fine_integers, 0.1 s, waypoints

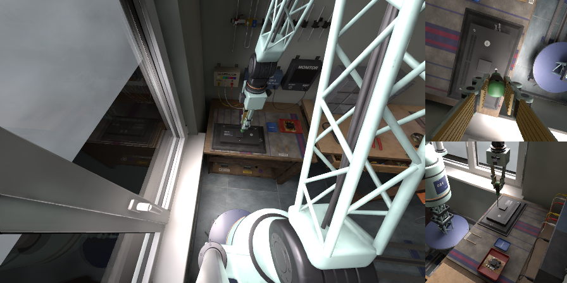R 601 80 246, 0 0 -100, -99 -15 0, 30. Camera 49 217 882, 54 5 -84, 9 -100 0
60071,8014,24604,23814,-20477,-6,3048

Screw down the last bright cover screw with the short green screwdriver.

60128,8025,24697,28062,-14107,-6,0
